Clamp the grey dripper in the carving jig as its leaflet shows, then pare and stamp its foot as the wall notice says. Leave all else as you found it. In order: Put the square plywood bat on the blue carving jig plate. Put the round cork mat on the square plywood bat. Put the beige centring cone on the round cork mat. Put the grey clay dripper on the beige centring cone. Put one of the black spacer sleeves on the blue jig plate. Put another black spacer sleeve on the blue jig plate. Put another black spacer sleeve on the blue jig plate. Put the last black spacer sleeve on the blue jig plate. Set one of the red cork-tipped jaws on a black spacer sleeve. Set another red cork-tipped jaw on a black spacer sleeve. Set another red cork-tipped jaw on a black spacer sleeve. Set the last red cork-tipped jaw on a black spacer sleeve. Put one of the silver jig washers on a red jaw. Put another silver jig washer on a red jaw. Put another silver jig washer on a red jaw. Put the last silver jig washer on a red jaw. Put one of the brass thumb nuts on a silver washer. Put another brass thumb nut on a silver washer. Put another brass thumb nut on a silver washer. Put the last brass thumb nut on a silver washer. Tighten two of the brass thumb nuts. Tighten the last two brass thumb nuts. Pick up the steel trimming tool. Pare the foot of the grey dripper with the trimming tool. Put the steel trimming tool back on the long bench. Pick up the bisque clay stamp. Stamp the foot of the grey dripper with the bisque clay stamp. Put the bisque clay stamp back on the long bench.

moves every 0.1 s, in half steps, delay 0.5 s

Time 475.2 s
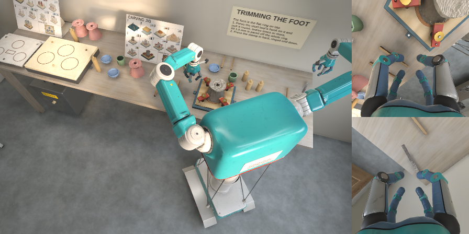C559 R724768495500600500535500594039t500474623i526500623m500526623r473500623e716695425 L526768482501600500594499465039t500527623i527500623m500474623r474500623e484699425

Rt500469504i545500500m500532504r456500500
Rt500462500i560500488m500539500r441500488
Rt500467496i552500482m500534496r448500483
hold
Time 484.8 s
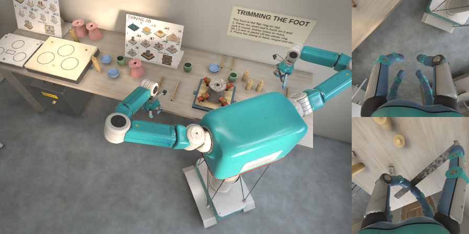C559 R655769485503600503600497502007t500490611i590500613m500510611r412500615e714710443 L468768421500600500599500487039t500527623i527500623m500474623r474500623e443696356

R376492487498466502500e389510574
R376492487498466500500e385492563
R376490487500464500500e386478550
R378490488500464502500e380484539
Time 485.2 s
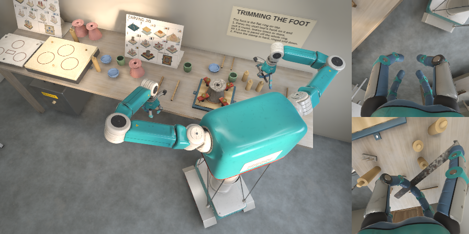C559 R628767482501600502596498528007t500490611i590500613m500510611r412500615e697724465 L468768421500600500599500487039t500527623i527500623m500474623r474500623e443696356

R382490490500466502500e384492528 Le502496500
R388494490500468502500
R406492491500472502500
R430494492500480502500
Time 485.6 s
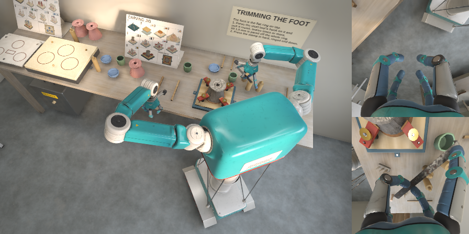C559 R604766480501600501587498549007t500490611i590500613m500510611r412500615e678726476 L468768421500600500599500487039t500527623i527500623m500474623r474500623e443696356

R458494496500488502500
R484496497
hold
hold
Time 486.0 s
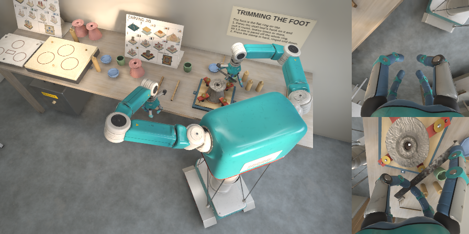C559 R577765478501600500570499571007t500490611i590500613m500510611r412500615e648723483 L468768421500600500599500487039t500527623i527500623m500474623r474500623e443696356

R501498496500504500500
R490506478498520500500
R479512461498534500500
R481512462498532500500
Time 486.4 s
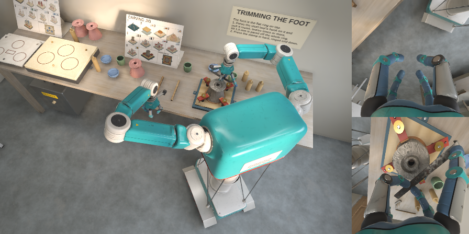C559 R572764477500600500566500575007t500490611i590500613m500510611r412500615e643723483 L468768421500600500599500487039t500527623i527500623m500474623r474500623e443696356

R487506473498524500500
R492504480498518500500
R491504482498516500500
R491504482498516500500
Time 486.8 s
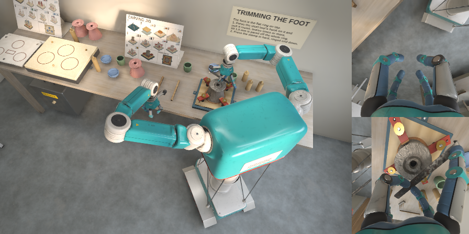C559 R570766475500600499573501568007t500490611i590500613m500510611r412500615e642724483 L468768421500600500599500487039t500527623i527500623m500474623r474500623e443696356

R488506477498514500500e488482500
R487508471498512498500e485406495 Le498506498
R493506476498514498500e486344481
R496502481496518497500e475326460
